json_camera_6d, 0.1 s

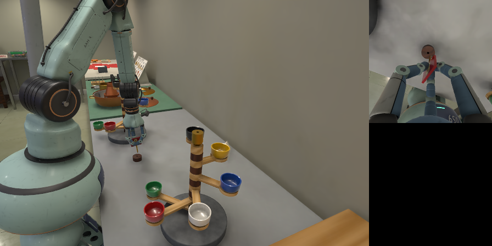R -227 89 1014, 1 92 40, 43 36 -83, 3, tips 0 -12 146, 7 5 146, -7 5 146. Base. Camera 595, 2 -92 -40
{"arm": {"position": [-0.227, 0.089, 1.014], "rotation": [0.901, -0.182, 0.393, 0.433, 0.358, -0.827], "gripper": 0.003, "thumb": [0.000, -0.012, 0.146], "index": [0.007, 0.005, 0.146], "middle": [-0.007, 0.005, 0.146]}, "base": [0.000, 0.000, 0.000]}

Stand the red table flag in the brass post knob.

{"arm": {"position": [-0.209, 0.062, 0.975], "rotation": [0.964, -0.134, 0.228, 0.261, 0.355, -0.898], "gripper": 0.000, "thumb": [0.000, -0.002, 0.141], "index": [-0.004, -0.003, 0.139], "middle": [0.003, -0.002, 0.140]}, "base": [0.000, 0.000, 0.000]}
